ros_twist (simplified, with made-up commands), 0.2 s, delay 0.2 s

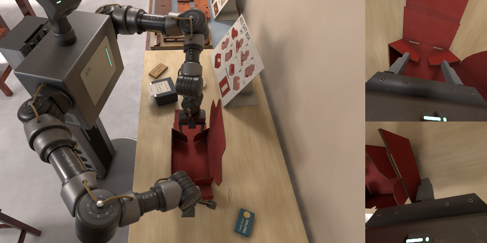R 545 -304 59, 0 22 -98, 24 -95 -21, 0. L 486 7 90, 0 1 -100, 97 25 0, 82. Base. Camera 595 -601 1028, -14 56 -82, 97 23 0

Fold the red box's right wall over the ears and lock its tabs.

right_twist: {linear: {x: 0.000, y: 0.000, z: 0.000}, angular: {x: 0.00, y: 0.00, z: 0.00}}
right_gripper: {position: 0.000}
left_twist: {linear: {x: 0.001, y: 0.002, z: -0.011}, angular: {x: -0.04, y: -0.02, z: 0.01}}
left_gripper: {position: 0.082}
cmd_vel: {linear: {x: 0.000, y: 0.000}, angular: {z: 0.00}}
